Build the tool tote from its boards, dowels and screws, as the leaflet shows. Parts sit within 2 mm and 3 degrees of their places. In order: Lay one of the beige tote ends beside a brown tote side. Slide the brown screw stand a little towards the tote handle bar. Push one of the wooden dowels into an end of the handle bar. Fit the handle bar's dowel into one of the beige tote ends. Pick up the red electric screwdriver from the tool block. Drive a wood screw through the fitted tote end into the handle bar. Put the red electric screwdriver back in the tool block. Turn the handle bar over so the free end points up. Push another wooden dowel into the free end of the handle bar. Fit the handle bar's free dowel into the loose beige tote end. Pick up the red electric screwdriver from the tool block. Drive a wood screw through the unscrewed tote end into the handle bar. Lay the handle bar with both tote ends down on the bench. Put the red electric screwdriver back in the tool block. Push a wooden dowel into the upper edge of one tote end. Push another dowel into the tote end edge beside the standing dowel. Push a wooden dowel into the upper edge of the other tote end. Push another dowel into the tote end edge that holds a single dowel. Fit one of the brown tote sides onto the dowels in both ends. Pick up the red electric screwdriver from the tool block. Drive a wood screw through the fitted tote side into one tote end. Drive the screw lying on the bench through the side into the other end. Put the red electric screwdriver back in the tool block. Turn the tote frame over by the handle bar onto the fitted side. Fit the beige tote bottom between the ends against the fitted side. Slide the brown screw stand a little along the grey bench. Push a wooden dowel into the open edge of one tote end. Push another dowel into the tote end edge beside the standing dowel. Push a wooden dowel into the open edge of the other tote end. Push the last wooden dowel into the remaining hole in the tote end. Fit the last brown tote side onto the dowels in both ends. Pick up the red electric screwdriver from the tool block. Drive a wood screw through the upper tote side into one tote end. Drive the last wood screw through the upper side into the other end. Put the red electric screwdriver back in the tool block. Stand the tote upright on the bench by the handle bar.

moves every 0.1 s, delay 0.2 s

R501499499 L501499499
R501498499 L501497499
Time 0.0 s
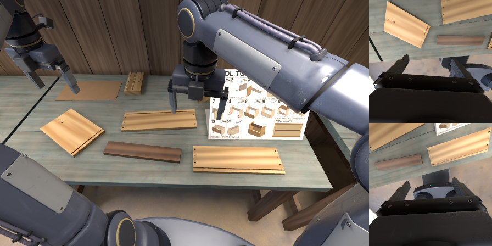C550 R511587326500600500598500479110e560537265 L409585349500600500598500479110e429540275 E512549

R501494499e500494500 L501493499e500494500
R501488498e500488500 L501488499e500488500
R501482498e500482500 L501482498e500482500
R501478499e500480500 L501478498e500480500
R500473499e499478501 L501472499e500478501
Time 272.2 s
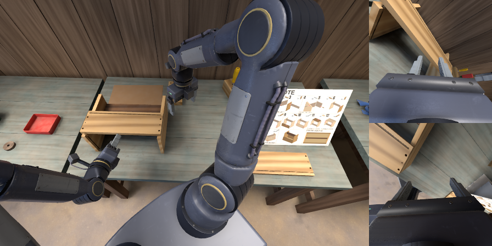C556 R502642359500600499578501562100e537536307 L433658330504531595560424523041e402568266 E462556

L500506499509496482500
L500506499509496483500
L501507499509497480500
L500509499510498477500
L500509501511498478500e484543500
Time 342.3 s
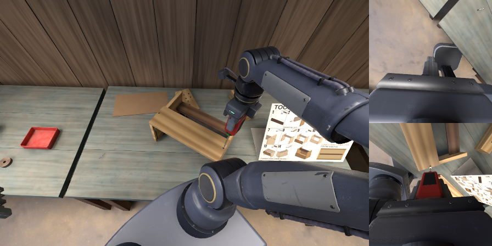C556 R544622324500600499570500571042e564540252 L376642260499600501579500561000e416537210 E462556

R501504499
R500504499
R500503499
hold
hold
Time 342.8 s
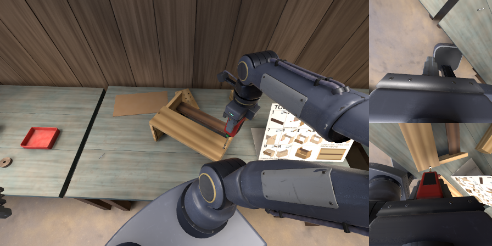C556 R544624324500600499570500571042e564540253 L376642260499600501579500561000e416537210 E462556

hold
R500500500
R500505500
R501509500
R501509499
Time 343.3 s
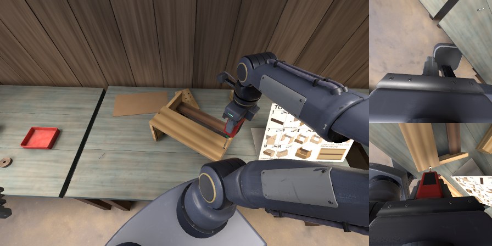C556 R544625324500600499570500571042e564540254 L376642260499600501579500561000e416537210 E462556

R501510499
hold
R501509499500501499500
hold
hold
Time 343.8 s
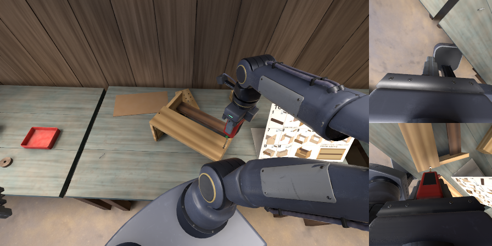C556 R544626325500600499570500571042e564540255 L377642261499600501579500561000e416537211 E462556

hold
hold
hold
R501508500
R501508500
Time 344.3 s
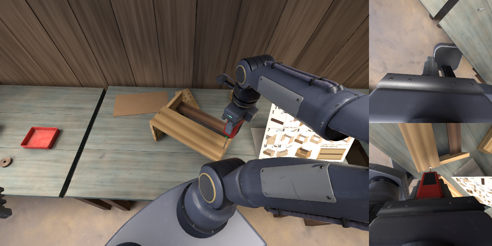C556 R544626324500600499570500571042e564539255 L377642261499600501579500561000e416537211 E462556

hold
R502508500
R502508500
hold
R501508500
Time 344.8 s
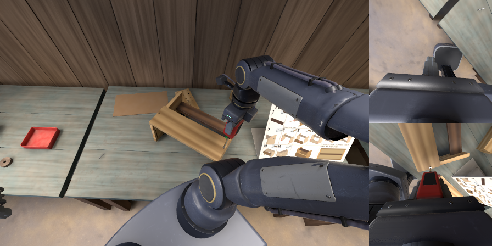C556 R544627324500600499570501571042e564539255 L377642261499600501579500561000e416537211 E462556

R501508500
hold
R502508500
R502508500
R501508500
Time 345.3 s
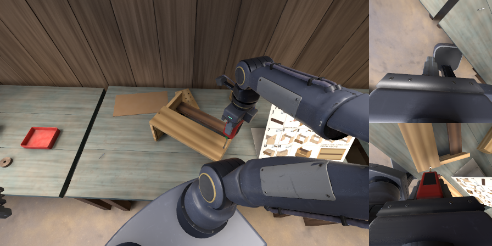C556 R544627324500600499570501571042e564539256 L376642261499600501579500561000e416537211 E462556

R501508500
hold
R502508500
R502508500
R501509500
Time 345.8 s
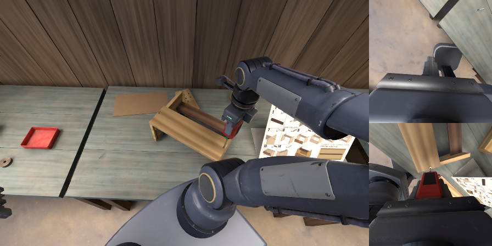C556 R544628324500600499570501572042e564539256 L376642261499600501579500561000e416537211 E462556

hold
hold
hold
R502508500
hold
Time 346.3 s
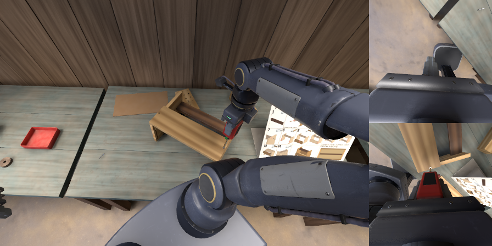C556 R544628324501600499570500572042e564539256 L376642261499600501579500561000e416537211 E462556

R502508500
R501508500
R501508500
hold
R502509500
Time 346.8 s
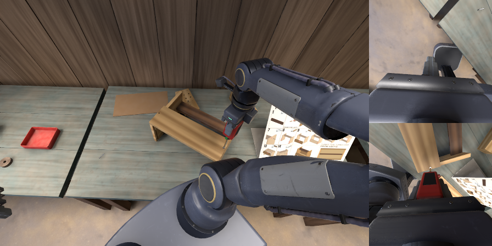C556 R544629324500600499570500572042e564539256 L376642261499600501579500561000e416537211 E462556

hold
hold
R501508500
hold
R501508500
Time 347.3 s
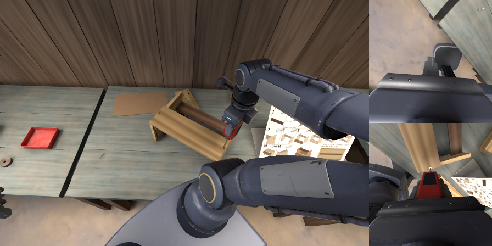C556 R544629324500600499570501572042e564539256 L377642261499600501579500561000e416537211 E462556

hold
R502509500
hold
hold
hold
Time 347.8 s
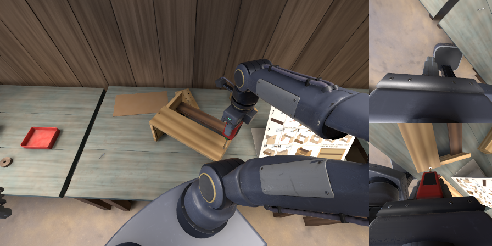C556 R544629324500600499570501572042e564539257 L377642261499600501579500561000e416537211 E462556

hold
hold
R501509500
hold
hold
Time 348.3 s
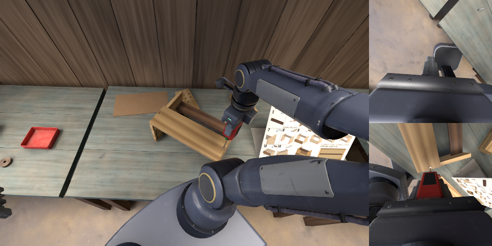C556 R544629324500600499570501572042e564539257 L377642261499600501579500561000e416537211 E462556

hold
hold
hold
hold
R502509500
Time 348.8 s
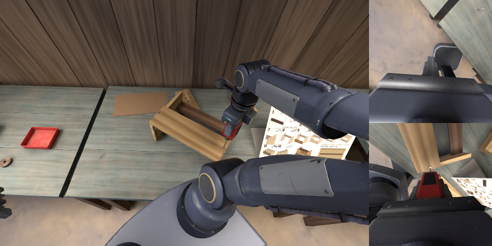C556 R544630324500600499570501572042e564539257 L377642261499600501579500561000e416537211 E462556

hold
hold
hold
hold
hold
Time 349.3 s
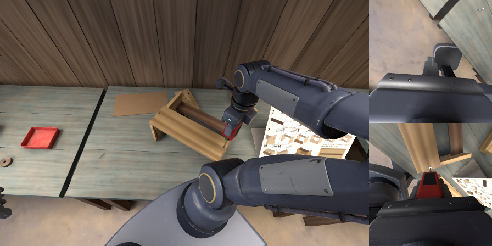C556 R544630324500600499569501572042e564539257 L377642261499600501579500561000e416537211 E462556

hold
R501509500
hold
hold
hold
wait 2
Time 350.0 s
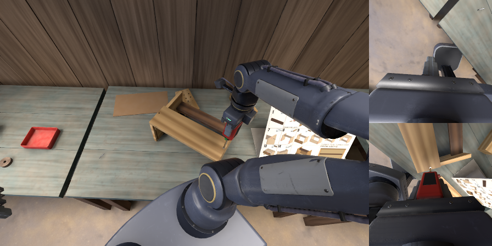C556 R544630325501600499569500572042e564539257 L377642261499600501579500561000e416537211 E462556

hold
hold
hold
R502499500 L504506509500506500510
R502490500 L507513519500512500509
R501480500 L509522531500518500500
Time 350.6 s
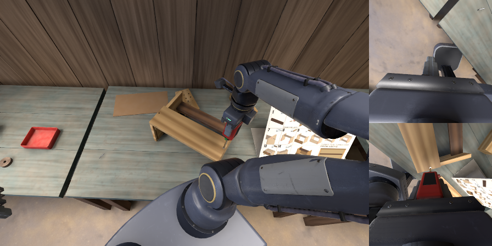C556 R544630325501600499569500572042e564539257 L377642261499600501579500561000e416537211 E462556

R500473499 L511528538500521500509
R500473499 L513533544500522500500
R501475500 L514535545500521500510
R501478500 L514536547500521500500
R500482499 L514534545500520500503
